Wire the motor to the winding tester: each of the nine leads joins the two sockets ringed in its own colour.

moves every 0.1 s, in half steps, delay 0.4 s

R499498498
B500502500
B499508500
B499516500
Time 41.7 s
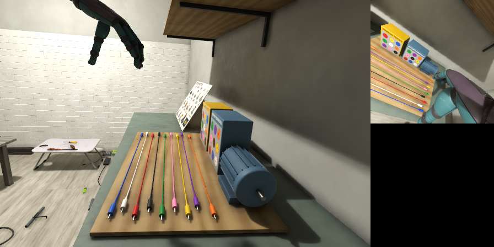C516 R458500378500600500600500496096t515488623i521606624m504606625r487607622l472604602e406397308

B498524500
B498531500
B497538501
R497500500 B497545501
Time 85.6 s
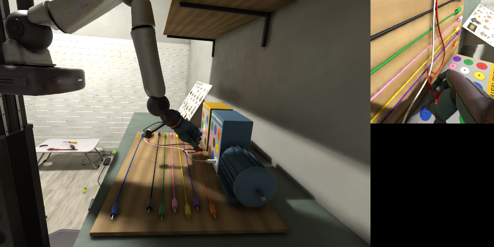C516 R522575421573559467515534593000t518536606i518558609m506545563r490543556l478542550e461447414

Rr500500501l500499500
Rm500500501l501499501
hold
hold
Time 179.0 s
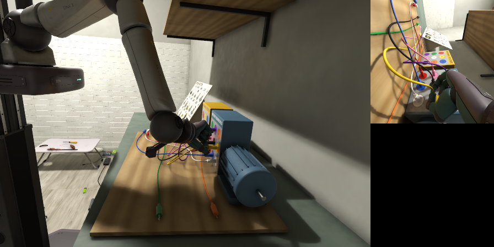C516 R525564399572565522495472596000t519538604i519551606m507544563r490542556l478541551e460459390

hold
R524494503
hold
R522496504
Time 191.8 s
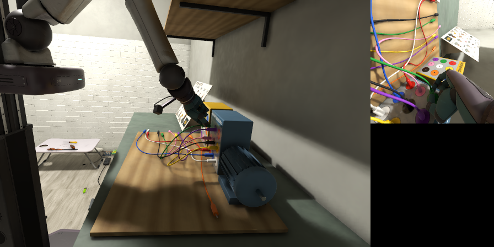C516 R526552423574566490492524597001t518535606i519557608m506545562r490544555l478542551e452431409

Rt501520488i504481487
hold
hold
R507498500t500513493i502487493
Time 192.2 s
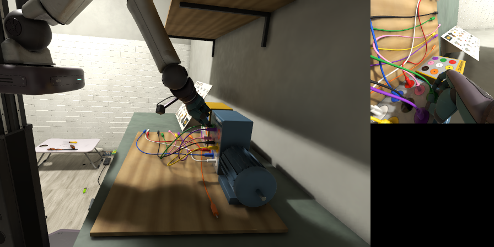C516 R528552423574566490491524597001t520535606i519557608m506545562r490544555l478542551e452432410

R500498500t500503499i501496499
R497498500t500498500i500501500
R494498499t500496500i499504500
R494494499t499494500i499507500m500500501r500499501l500500501
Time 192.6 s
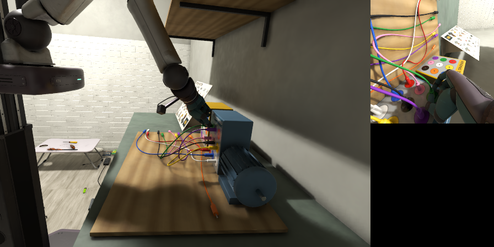C516 R528552423574566490491524597001t520535606i519557608m506545562r490544555l478542551e452432410

R488486496t498495501i498507500m500499506r500498504l501499504
R474472487t498499501i498504500m500499508r500496505l500499503
R460460467500502500500m500499508r500498506l501498505
R454466430503510500500m500500506l500500503
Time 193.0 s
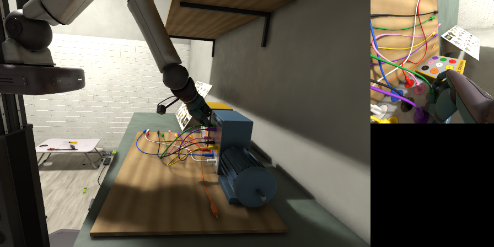C516 R529551423574566490492524597007t520531606i519560608m506545562r490543556l478542551e452431410

R457482396504520499500m500500504r500499503l500501503
R470504377509536499500r500500502l500500502
R484518375512550499500r500500502
R492526384513560498500m500500501r500501503l501498502
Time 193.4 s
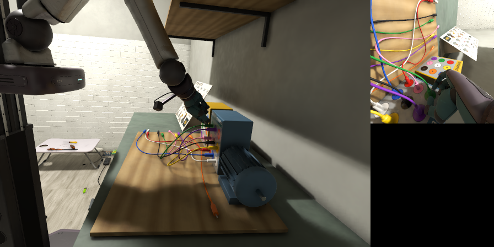C516 R523546418574566489493524597009t518530607i518564608m506543571r490540562l478540556e447425408

R496530393514564495500r500500502
R498530399513566494500
R500532402511566492500
R503536403510566490500
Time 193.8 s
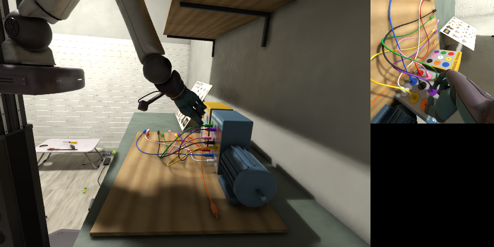C516 R519548396569567474520518596009t518530607i518564608m506543574r490540565l478540558e446426399

R505540402510566490500
R507546395509564489500
R511556390508560490500
R514570388503546491500
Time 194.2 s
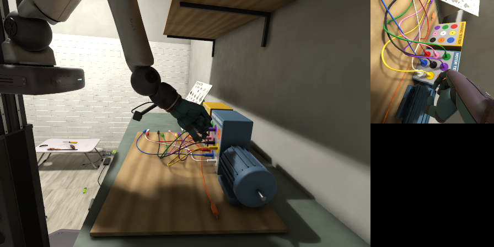C516 R519553379559567455553510584009t518530607i518564608m506543574r490540566l479539559e450432395

R518578397501530494500
R518572424
R514556456
R509532484
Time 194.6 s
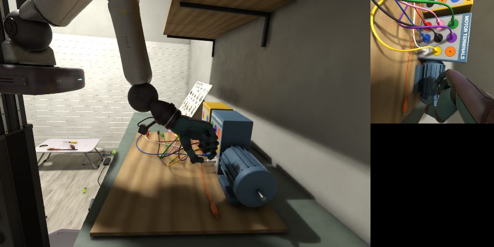C516 R520562360543567440581502559009t518530607i518564608m506543574r490540566l479539559e455444392

hold
hold
hold
hold
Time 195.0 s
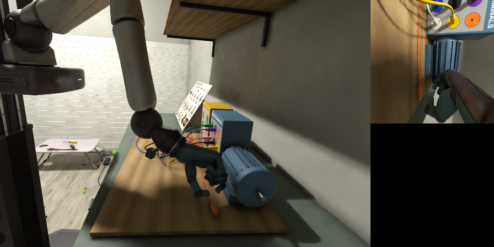C516 R523575347538567436586500551009t518530607i518564608m506543574r490540566l479539559e458456387

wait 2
R501518502
R501536502502498499500
R501542502
R500530500e502528489
R498518501e501520492
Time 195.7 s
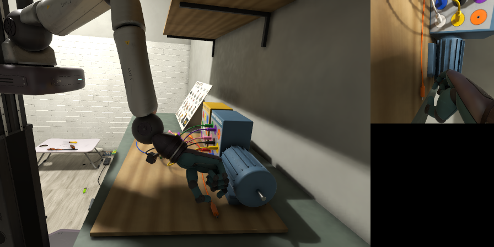C516 R523575347538567436586500551009t518530607i518564608m506543574r490540566l479539559e459457387

R498510501
R498506501
hold
hold
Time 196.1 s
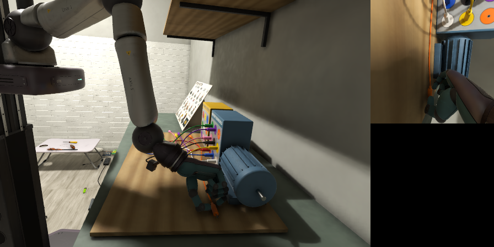C516 R524582347539567437585499552009t518530607i518564608m506543574r490540566l479539559e460463385

hold
hold
Rt501505500i501495500
hold
hold
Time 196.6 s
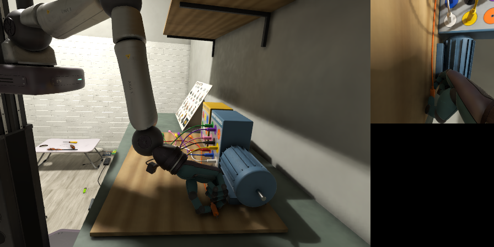C516 R524583347539567437585499552009t517530606i518564608m506543574r490540566l479539559e460463385

Ri500495500
Ri500495500
Rt500498500i500499500
Rt501509495i502490494m500500499r500501499l500500499
Rt503520487i505480486m500500497r500500497l501500497
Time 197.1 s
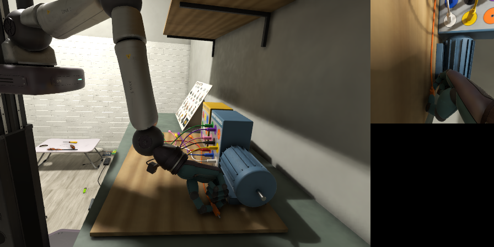C516 R524583347539567437585499552003t517534606i518560608m506543574r490540566l479539559e460463385

Rt504527480i506475479
Rt504526481i506476481m500500497r500500497
Rt505528480i507474480m500500497r500500497l501501497
Ri506474480m500500497r500500497
